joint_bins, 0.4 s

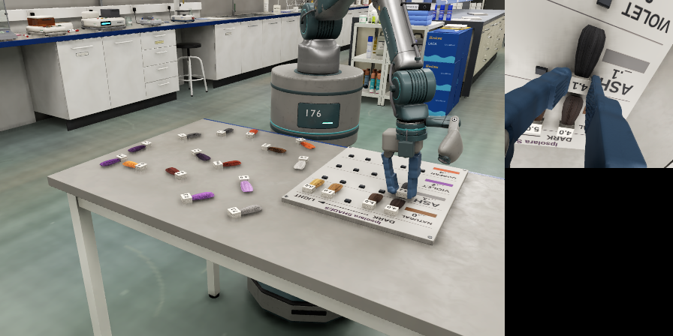R joints -13 61 76 7 38 37, 688 171 32, 6 9 -99, 49 87 11, 25. Torso joints 264. Base. Camera 1616 -144 478, -92 -6 -39, -6 100 0

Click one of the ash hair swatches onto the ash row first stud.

128 132 126 128 126 128 0 128 128 128 128
